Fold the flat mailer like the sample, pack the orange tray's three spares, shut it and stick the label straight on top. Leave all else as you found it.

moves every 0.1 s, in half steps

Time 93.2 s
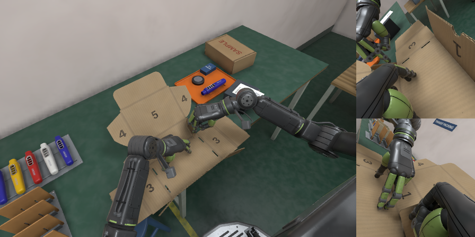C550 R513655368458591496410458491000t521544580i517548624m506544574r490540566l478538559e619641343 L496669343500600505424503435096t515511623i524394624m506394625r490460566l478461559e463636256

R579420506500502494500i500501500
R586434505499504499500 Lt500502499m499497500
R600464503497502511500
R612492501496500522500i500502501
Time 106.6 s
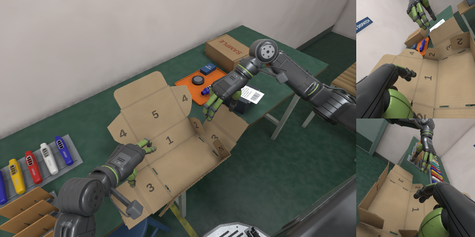C550 R533624363482598489416479450085t515497624i523597626m506597626r490540566l478539559e620620361 L472636320509595530458531415096t515512623i524394624m506394625r490460566l478461559e453624217

R436500469514508479500 L419498450533474483500e551510399
R457500480509506486500 L444498465523482490500
R485498492504502496500 L478500485
R503498500
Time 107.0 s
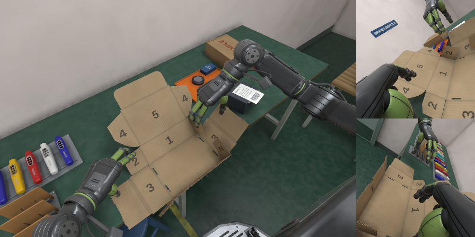C550 R523625359492600497413492452085t515497624i523597626m506597626r490540566l478539559e610617363 L459635313512588546472548417096t515512623i524394624m506394625r490460566l478461559e461626203

hold
hold
hold
hold
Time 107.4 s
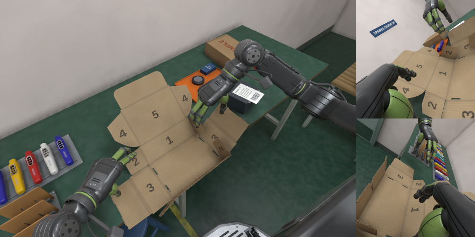C550 R524625359492600497413491452085t515497624i523597626m506597626r490540566l478539559e610617363 L460635313512588546472547416096t515512623i524394624m506394625r490460566l478461559e461626203

R504498499 L500498497
R506498497
hold
L504496499
hold
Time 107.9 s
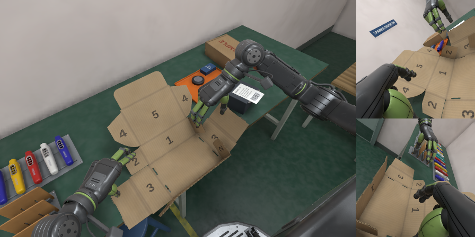C550 R524625359492600497413491452085t515497624i523597626m506597626r490540566l478539559e611617363 L460635313512588546472547416096t515512623i524394624m506394625r490460566l478461559e461626202

R492510491500500497500
R467540467503502494500
R448566450506504492500
R446580447505504490500
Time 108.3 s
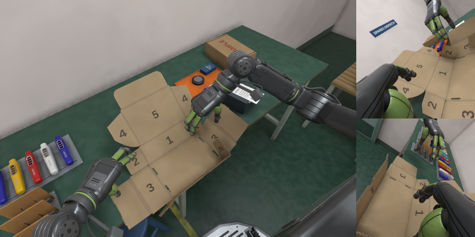C550 R518633353496600498412495453085t515497624i523597626m506597626r490540566l478539559e605620361 L460635313512588546472547416096t515512623i524394624m506394625r490460566l478461559e461626202

R454586458505502493500
R467594470503498497500
R477596481503494500500
R485592487501494501500
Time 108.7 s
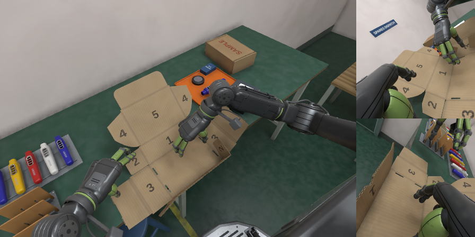C550 R510651347500600500412500453085t515497624i523597626m506597626r490540566l478539559e600628355 L460635313512588546472547416096t515512623i524394624m506394625r490460566l478461559e461626202

R489580491499496501500
R496564496500498500500
R500544497
R503520500
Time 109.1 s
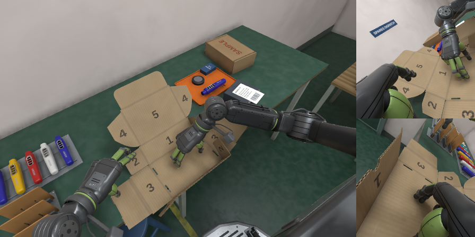C550 R507666346498600500413498450084t515497624i523597626m507595624r490540566l478539559e600633351 L460635313512588546472547416096t515512623i524394624m506394625r490460566l478461559e461626202

hold
Rm500503501
Rt501500500
Rm500504502 Lt503499500i500499499
Lt527482502i500494497m500494499r500501503l500500501
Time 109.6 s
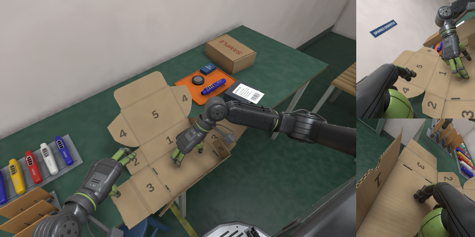C550 R507666346498600501413498450084t515497624i523597626m507595624r490540566l478539559e600633351 L460635313512588546472547416096t515512623i524395624m506394625r490460566l478461559e461626202

Lt554452492i501477488m500481496r499496527l501502509
Rm499505502 Lt557424473i502470481m499464486r495459552l494484537
Lt526411455i502473480m498466484r490407535l484442541
Lt489427458m498478487r490403504l479422519
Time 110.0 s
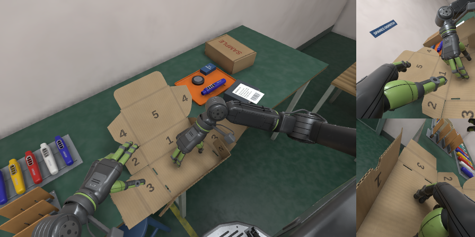C550 R507666346497600500413498450084t515497624i523597626m507595625r490540566l478539559e600633351 L460635313512588546472547416061t581439599i526366607m505360614r484422620l474446597e461626202

Rm499506501 Lm499488490r498435480l484435492
Lt488487492i499500500m500494493r502483489l494472486
Rm499507501 Lt495502503i495518514m499512508l500493494
Lt495517511i491549527m499561520r502537518l502513508
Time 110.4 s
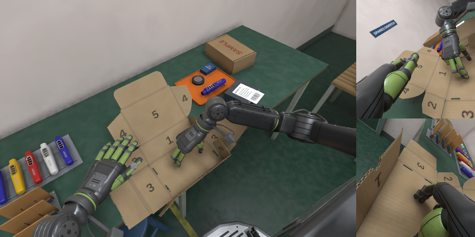C550 R507666346497600500413498450084t515497624i523597626m506595625r490540566l478539559e600633351 L460635313512588546472547416027t561400577i525364605m504351607r483361604l458383591e461626202

Rm499507501 Lt484531513i491576523m501598495r505582504l510550511
Rm499508501 Lt473542505i496573509m502587461r507590470l517574485
Lt469541494i501546498m501547454r506561448l515560462
Lt479527493i501516497m500511472r503521462l512527462
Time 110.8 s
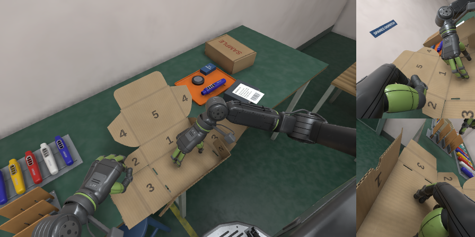C550 R507666346497600500413498450084t515497624i523597626m506595625r490540566l478539559e600633351 L460635313512588546472547416000t534441586i517448626m505455586r489457584l474457582e461626202

Rm499509501 Lt488514497i500504499m501502490r501503487
Lt493503495m501501495r500500494l501501494
Rt501499500 L488512511493498495500t497501497l500500496
Rm499510501 L456544529478492485500t499501497
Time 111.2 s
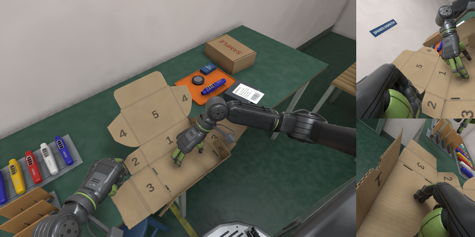C550 R507666346497600500413498450084t515497625i523597626m506596625r490540566l478539559e600633351 L459636313513589544473546415000t523455582i517451625m506457575r490460567l478462561e460626203

L426570546467486479500t499501499
R503518500 L416580553461484476500t499501499
L424580550461484476500i500501500
R503518500500500494500 L440578547463484474500
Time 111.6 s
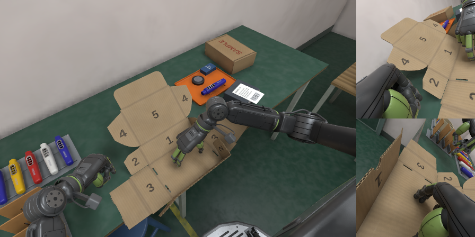C550 R507666346497600500413497450084t515497625i523597626m507596625r490540566l478539559e600633351 L445651321524594524487528405000t522456580i517451625m507457575r490460566l478461560e453625221

Rt501499499m498511500 L470572541475488479500
L517558533502496485500
L557538518527504491500
L574510498543514499500
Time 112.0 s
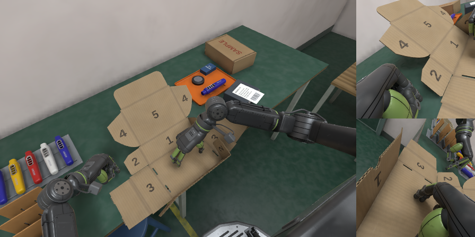C550 R507666346497600500413497450087t516496624i523597626m506599625r490540566l478539559e600633351 L445666329537590521495524403000t521456580i517453624m507457575r490460566l478461560e456632230

Rt500501501m499507501 L576486482548522505500
L576476474546526512500
Rt500501501m500505501 L576476477540524517500
L577480495532520520500
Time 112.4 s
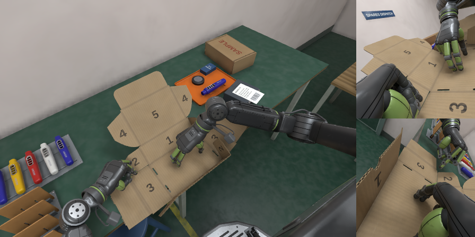C550 R507666346497600500413497450087t516496624i523597626m506600625r490540566l478539559e600633351 L460662326537583541479551417000t521456580i517453624m507457575r490460566l478461560e466640219

Rt499504501m500501501 L573488520523512522500
Rt500509501i500497501m501496501r500500498l501500499 L563498545512498525500
Rt500516501i500494501m501492500r500500497l501500497 L548506562503486521500
Rt500522501i500491501m500489500 L532512565495484513500
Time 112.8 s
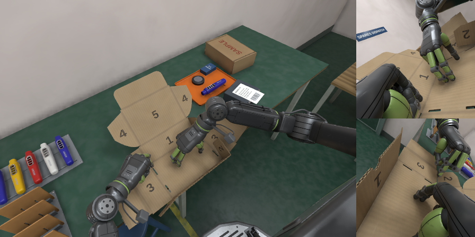C550 R506666346497600500413498450085t516497625i523595626m506600625r490540565l479539558e600633351 L475661334522583552466556425000t521456580i517453624m507457575r490460566l478461560e471644221

Rr500500497l501500497 L519518559493486507500
Rt500516501m500493501r500500497l501500498 L507518543493490504500
Rt500508500i500497500m500498500l501500498 L502514526
Rt500502500i500499500m500500501r500500497l500500498 L499504511499498501500
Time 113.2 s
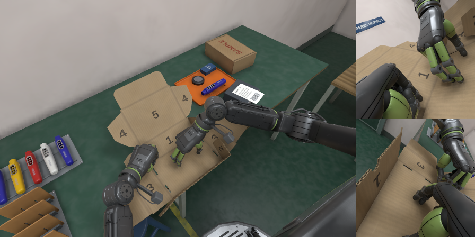C550 R506666346498600501413499450072t515505625i524593626m506592625r490540561l479539555e599633352 L477665343515586549470552420000t521456580i517453624m507457575r490460566l478461560e472646229

Rt500499500i500501500m500502501l500500498 L496492498496500501500
R508518500t500497500m500503501r500501498l500501498 L491468481490502504500
Rt500496500i500502500l500501500 L485446465486504505500
Rm500504500r499502501l500501501 L483424445484502506500e459460473
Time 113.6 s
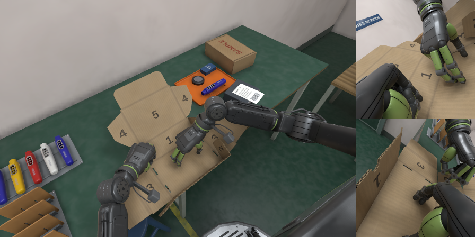C550 R506666346498600501413499450073t515505625i524593626m506592625r491540559l479540553e599633352 L475661340514588545468547418000t521456580i517453624m507457575r490460566l478461560e467643228

Rt500495499i500502499r499501502l500500502 L486418429486500505500
Rt500494499r500500503l500499503 L487428414491498502500
L487450406501496499500e496460406
Rr500500502 L486478402512498495500e544496397
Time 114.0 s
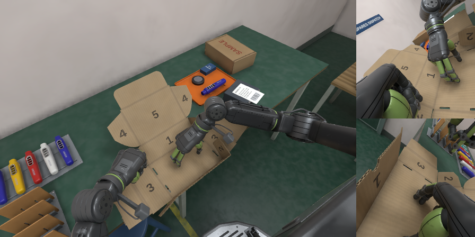C550 R506666345499600501413499450074t515504625i524595625m506591624r490541562l478540556e599633351 L471644321511591539468540414000t521456580i517453624m507457575r490460566l478461560e462633213

Ri500501500r500500502l500500501 L480500399520500492500e582518400
Rt500494500m501505501l500500501 L475514393523502490500e603522406
Rl501500501 L472518393522500491500e605518423
Rr500500501l501500501 L482514430514500495500e570512455
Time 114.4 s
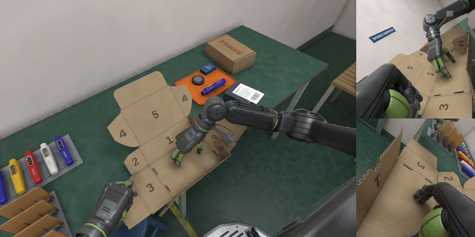C550 R506666346498600501413499450077t515502625i524596625m506592624r490541563l478539557e600633351 L467644302516584551471554421000t521456580i517453624m507457575r490460566l478461560e482637193

L493506474
Rl500500501
hold
hold
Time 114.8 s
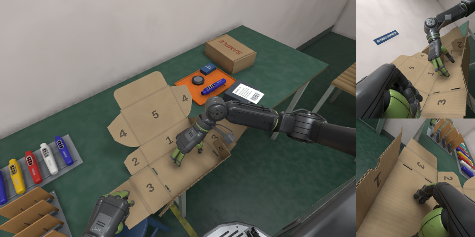C550 R507666346498600501413499451080t515499625i524596625m506593624r490541564l479539558e600633351 L465645296517582555471557423000t521456580i517453624m507457575r490460566l478461560e485637191

L501500501
L501500504
L501502507
hold
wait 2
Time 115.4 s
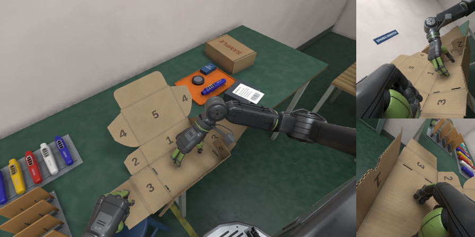C550 R506666346498600501413499451080t515499625i524596625m506592624r490541564l479539558e600633351 L465646296517582555471557423000t521456580i517453624m507457575r490460566l478461560e484638191

L528532472509500498500
L555568442516500494500
L567578434519500494500
L563574445519500494500
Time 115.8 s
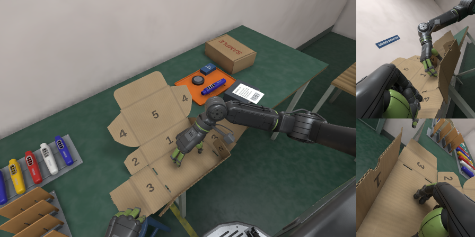C550 R507666346498600501413499451080t515499625i524596625m506593624r490541564l479539558e600633351 L474657286520576562474565429000t521456580i517453624m507457575r490460566l478461560e505641187

L552564480516500494500
L537548520513502494500
L510524556507504496500
L487502574500506500500
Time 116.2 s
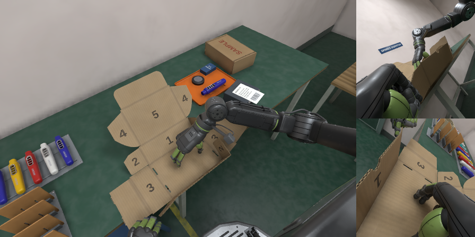C550 R507666346498600501413499451080t514499625i524596625m506593624r490541564l479539558e600633351 L482667288523568570476574437000t521456580i517453624m507457575r490460566l478461560e515646191

L476488584490512504500
L479482584483516508500
L499482582483522508500i500498501
L522486577484530509500
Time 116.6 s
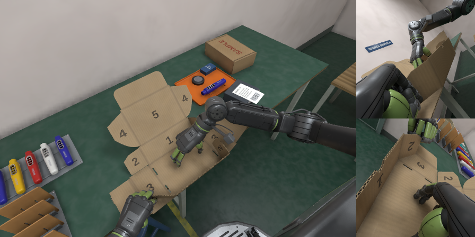C550 R506666346498600501413499451080t515499625i524596625m506592624r490541564l479539558e600633351 L479664306528575560465566434000t521456580i518455624m507457575r490460566l478461560e496649203

L550492563484534512500i499496501
L569498546482534513500i499495502m499500500
L575504523484528512500i499497501
L569504507487520512500
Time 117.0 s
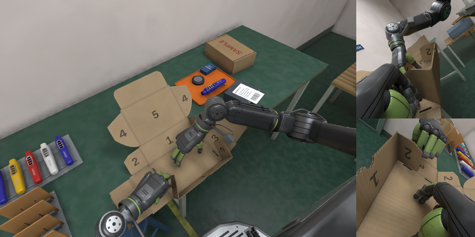C550 R506666346498600501413499450080t515499625i524596625m506592624r490541564l479539558e600633351 L490664315534583544446556437000t521456580i517452624m506457575r490460566l478461560e483649213

L554504497493510507500
L534502493499504501500i500499500
L517500495
L503494497500500500500
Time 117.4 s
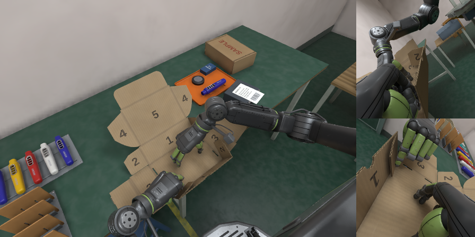C550 R506666346498600501413499451080t515499625i524596625m506592624r490541564l479539558e600633351 L500665314533586538439550438000t521456580i517452624m506457575r490460566l478461560e484649213

L486472499500498500500i500500501
L473450497500494500500
L474428489501492499500i500502499
L487418477504492496500i499500500
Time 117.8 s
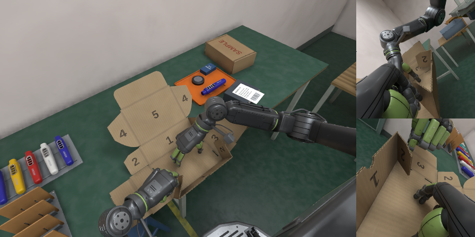C550 R506666346498600501413499451080t515499625i524596625m506592624r490541564l479539558e600633351 L495655313532586540442551436000t521456580i517453624m506457575r490460566l478461560e480647212

L519440461501500499500i500499500
L547474454499506501500
L555522463497508503500
L551554478i500501500
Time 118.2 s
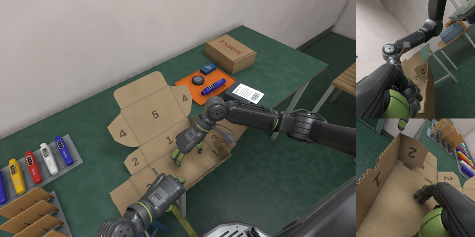C550 R507666346498600501413499451080t515499625i524596625m506592624r490541564l479539558e600633351 L502650304532586539440551438000t521456580i517452624m506457575r490460566l478461560e482644204

L533544492499504499500i500500501
hold
hold
L499500501499500501500
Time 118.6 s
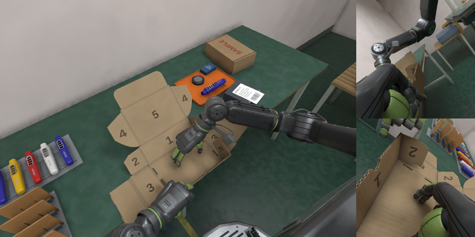C550 R507666346498600501413499451080t515499625i524596625m506593624r490541564l479539558e600633351 L506655303533586538440551438000t521456580i518453624m506457575r490460566l478461560e486645202

hold
L501498501
L500498506
L488498519
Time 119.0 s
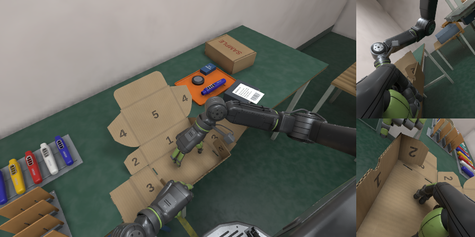C550 R507666346498600501413499451080t515499625i524596625m506593624r490541564l479539558e600633351 L506655303533587538439550438000t521456580i518453624m506457575r490460566l478461560e485645202

L476500533
L474500534
L479498527
L488498516
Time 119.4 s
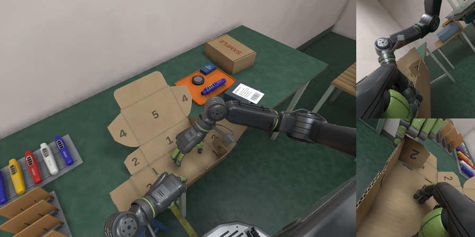C550 R506666346498600501413499451080t515499625i524596625m506592624r490541564l479539558e600633351 L501655309533587538439550438000t521456580i518453624m506457575r490460566l478461560e481646209

hold
Li499498501
L503496497
L505494487
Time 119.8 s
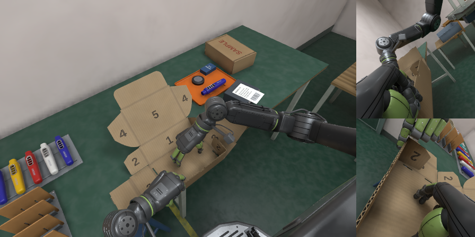C550 R506666346498600501413499451080t515499625i524596625m506592624r490541564l479539558e600633351 L501655310533587538439550438000t521456580i517453624m506457575r490460566l478461560e481646209

L504490480
L487482471
L465474464i500501500e493482471
L444470462496498498500
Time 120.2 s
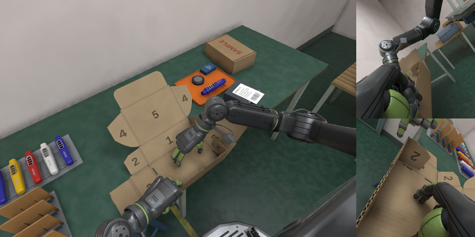C550 R506666346498600501413499451080t515499625i524596625m506592624r490541564l479539558e600633351 L497651303533587538440550438000t521456580i517451625m506457575r490460566l478461560e480643204

L431470466490494495500
L431476481475482488500
L439484499460472480500
L446490512452466477500
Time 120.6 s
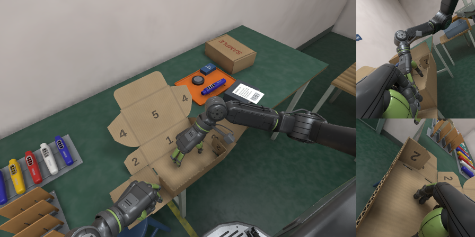C550 R506666346498600501413499451080t515499625i524596625m506592624r490541564l479539558e600633351 L485647298535589530449545427000t521456580i517453624m506457575r490460566l478461560e472636202

L448492517449464476500
L448492517452466477500
L448494517453464475500
L454500518459464473500
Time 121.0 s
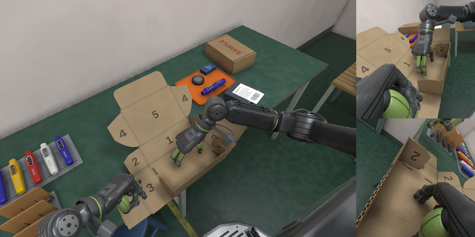C550 R506666346498600501413499451080t515499625i524596625m506592624r490541564l479539558e600633351 L472645301549587504481515403000t521456580i517453624m506457575r490460566l478461560e460628207

L460504518467462470500
L468512521482458465500
L476518522496454460500
L482522522502450458500
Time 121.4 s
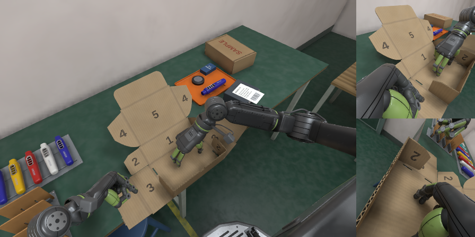C550 R506666346498600501413499450080t515499625i524596625m506592624r490541564l479539558e600633351 L465647305569572510514501401000t521456580i517453624m506457575r490460566l478461560e460629208

L483522523503450459500
L485524525503450459500
L485524525503450459500
L486524523503450459500
